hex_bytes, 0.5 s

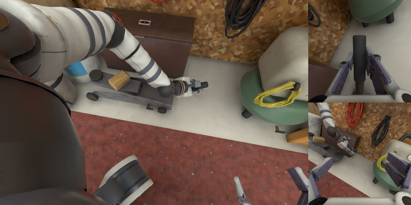R 280 413 20, -12 7 99, 93 -34 13, 120. L 207 573 403, 71 56 44, 16 48 -86, 26. Camera 768, 0 88 48, 100 0 0

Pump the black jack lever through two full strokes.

8008008008008008000006BCA0BAB7789431A9FFFF
